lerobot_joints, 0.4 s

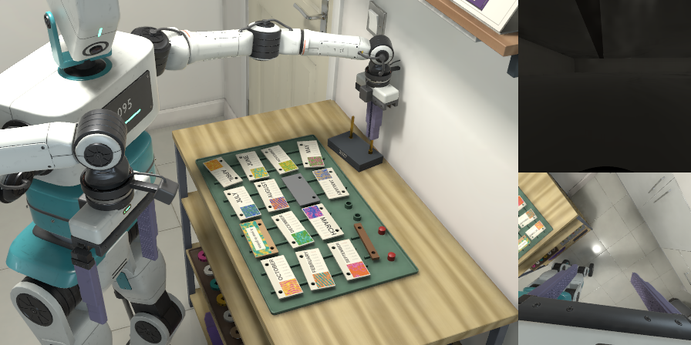R joints -12 127 32 104 -51 95 -150, 372 -347 405, 0 0 -100, 0 -100 0, 128. L joints 71 59 -69 37 -100 83 -151, 492 639 94, 2 2 -100, 79 -61 0, 7. Torso joints 392. Base. Camera 837 -898 1149, -32 72 -61, 91 41 0
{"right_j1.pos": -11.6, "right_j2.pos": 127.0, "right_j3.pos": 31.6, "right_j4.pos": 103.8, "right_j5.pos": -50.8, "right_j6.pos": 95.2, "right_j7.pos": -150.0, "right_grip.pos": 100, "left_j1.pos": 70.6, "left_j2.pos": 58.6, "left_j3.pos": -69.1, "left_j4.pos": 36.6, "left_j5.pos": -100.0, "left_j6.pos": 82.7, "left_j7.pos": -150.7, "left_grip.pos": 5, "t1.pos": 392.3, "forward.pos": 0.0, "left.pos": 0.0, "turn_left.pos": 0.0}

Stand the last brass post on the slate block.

{"right_j1.pos": -11.6, "right_j2.pos": 127.0, "right_j3.pos": 31.6, "right_j4.pos": 103.8, "right_j5.pos": -50.8, "right_j6.pos": 95.2, "right_j7.pos": -150.1, "right_grip.pos": 100, "left_j1.pos": 70.2, "left_j2.pos": 57.1, "left_j3.pos": -69.2, "left_j4.pos": 33.9, "left_j5.pos": -99.9, "left_j6.pos": 82.0, "left_j7.pos": -151.9, "left_grip.pos": 0, "t1.pos": 392.4, "forward.pos": 0.1, "left.pos": 0.0, "turn_left.pos": 0.0}
